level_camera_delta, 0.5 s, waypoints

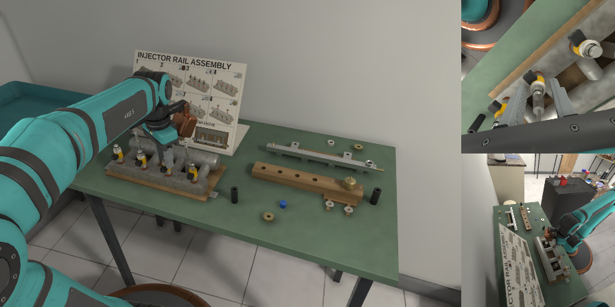R -202 575 696, 0 100 0, -65 0 76, 36. Camera 671, -2 62 78, 100 3 0

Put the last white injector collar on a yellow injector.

R520460500500500500504
